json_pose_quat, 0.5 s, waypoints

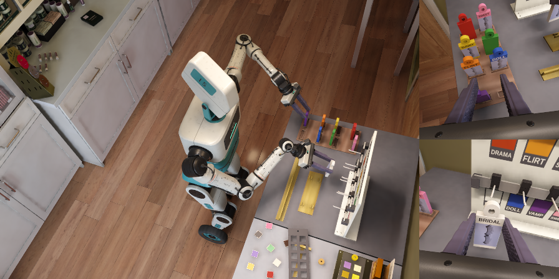R 612 77 143, 86 8 -50, 9 -100 0, 51. L 424 351 167, 62 -9 -78, -17 -99 -2, 44. Base. Camera 590 -928 1897, -29 47 -83, 93 35 -13
{"right": {"position": [0.612, 0.077, 0.143], "rotation": [0.023, -0.866, -0.036, -0.497], "gripper": 0.051}, "left": {"position": [0.424, 0.351, 0.167], "rotation": [0.019, 0.939, -0.082, 0.333], "gripper": 0.044}, "base": [0.000, 0.000, 0.000]}

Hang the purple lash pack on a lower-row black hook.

{"right": {"position": [0.643, 0.083, 0.135], "rotation": [-0.011, -0.868, 0.009, -0.496], "gripper": 0.048}, "left": {"position": [0.412, 0.389, 0.157], "rotation": [-0.001, 0.941, -0.011, 0.339]}}
